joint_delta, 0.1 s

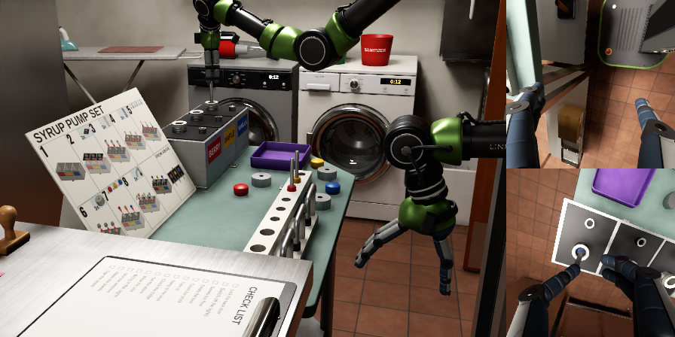R joints 17 42 73 -30 -87 -135, 689 -461 1037, 0 0 -100, -38 93 0, 29, tips 0 -23 145, 12 23 146, -12 24 146. L joints -4 -53 138 1 -110 3, 130 218 846, 25 0 -97, -97 3 -25, 126, tips 0 75 145, 12 -74 147, -12 -74 147. Torso joints 662. Base. Camera 181 1076 1340, 23 -91 -34, -97 -24 -1

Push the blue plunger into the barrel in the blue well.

R501497482503514508501t500499500i500500500m500500500 L494502500502497507500i500500500m500500500 B500500500
